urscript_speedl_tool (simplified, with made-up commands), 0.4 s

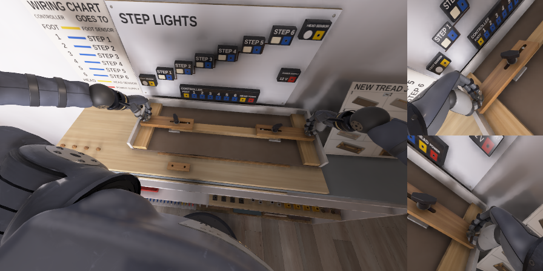R 443 507 366, 0 100 0, 12 0 99, 10, tips 15 33 124, 24 57 125, 6 59 125, -10 41 57, -22 41 52. L -257 507 443, 0 100 0, -41 0 -91, 8, tips 15 -33 124, 24 -57 126, 6 -54 124, -9 -40 60, -21 -40 54. Base. Head 26 56. Camera 1470, 0 83 56, 100 0 0

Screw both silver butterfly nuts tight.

right: speedl(in_tool([0.000, 0.000, 0.000, -0.01, 0.00, 0.38]), a=5)
right: rq_move(255)
right: set_thumb([0.001, 0.005, -0.003])
right: set_index([-0.002, -0.003, 0.000])
right: set_middle([-0.002, -0.002, -0.003])
right: set_ring([-0.002, 0.002, -0.002])
right: set_little([-0.001, 0.003, -0.002])
left: speedl(in_tool([0.002, -0.001, 0.000, 0.01, 0.02, 0.38]), a=5)
left: rq_move(255)
left: set_thumb([0.000, 0.000, 0.000])
left: set_index([0.000, 0.000, 0.000])
left: set_middle([0.000, 0.000, 0.000])
left: set_ring([-0.002, 0.000, -0.004])
left: set_little([0.000, 0.000, 0.000])
set_base([0.000, 0.000, 0.000])
set_head([0.00, 0.00])
